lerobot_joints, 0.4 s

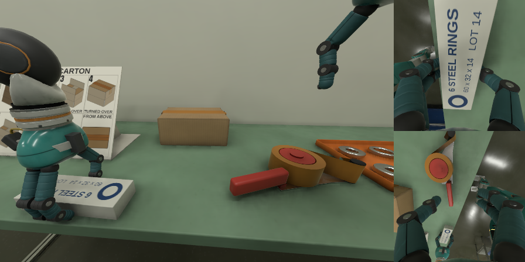R joints 107 87 -84 122 -68 86 49, 358 -263 228, 0 1 -100, -99 -14 -1, 70, tips 0 -44 145, 12 43 147, -12 43 147. L joints 86 60 -91 107 -92 70 52, 425 190 16, -1 0 -100, 97 -22 -1, 57, tips 0 39 145, 12 -36 146, -12 -36 146. Torso joints 486. Base. Head -8 22. Camera 200 -13 231, 92 -13 -37, -14 -99 0
{"right_j1.pos": 107.2, "right_j2.pos": 87.0, "right_j3.pos": -83.8, "right_j4.pos": 122.4, "right_j5.pos": -68.4, "right_j6.pos": 86.4, "right_j7.pos": 48.8, "right_grip.pos": 55, "right_thumb_x.pos": 0.0, "right_thumb_y.pos": -44.0, "right_thumb_z.pos": 145.3, "right_index_x.pos": 11.5, "right_index_y.pos": 42.7, "right_index_z.pos": 146.6, "right_middle_x.pos": -11.5, "right_middle_y.pos": 42.8, "right_middle_z.pos": 146.5, "left_j1.pos": 86.3, "left_j2.pos": 59.7, "left_j3.pos": -90.5, "left_j4.pos": 107.0, "left_j5.pos": -92.2, "left_j6.pos": 69.7, "left_j7.pos": 52.4, "left_grip.pos": 45, "left_thumb_x.pos": 0.0, "left_thumb_y.pos": 38.7, "left_thumb_z.pos": 145.1, "left_index_x.pos": 11.5, "left_index_y.pos": -35.6, "left_index_z.pos": 146.3, "left_middle_x.pos": -11.5, "left_middle_y.pos": -35.8, "left_middle_z.pos": 146.3, "t1.pos": 486.3, "forward.pos": 0.0, "left.pos": 0.0, "turn_left.pos": 0.0, "pan.pos": -7.9, "tilt.pos": 22.0}

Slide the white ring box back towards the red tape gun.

{"right_j1.pos": 107.2, "right_j2.pos": 87.0, "right_j3.pos": -83.8, "right_j4.pos": 122.5, "right_j5.pos": -68.4, "right_j6.pos": 86.4, "right_j7.pos": 48.8, "right_grip.pos": 55, "right_thumb_x.pos": 0.0, "right_thumb_y.pos": -44.1, "right_thumb_z.pos": 145.3, "right_index_x.pos": 11.5, "right_index_y.pos": 43.2, "right_index_z.pos": 146.6, "right_middle_x.pos": -11.5, "right_middle_y.pos": 43.3, "right_middle_z.pos": 146.5, "left_j1.pos": 87.9, "left_j2.pos": 56.2, "left_j3.pos": -89.5, "left_j4.pos": 105.1, "left_j5.pos": -91.1, "left_j6.pos": 71.4, "left_j7.pos": 42.8, "left_grip.pos": 34, "left_thumb_x.pos": 0.0, "left_thumb_y.pos": 2.7, "left_thumb_z.pos": 133.1, "left_index_x.pos": 11.5, "left_index_y.pos": -5.2, "left_index_z.pos": 138.3, "left_middle_x.pos": -11.5, "left_middle_y.pos": -5.4, "left_middle_z.pos": 138.3, "t1.pos": 486.7, "forward.pos": 0.1, "left.pos": -0.2, "turn_left.pos": 0.0, "pan.pos": -7.9, "tilt.pos": 22.0}
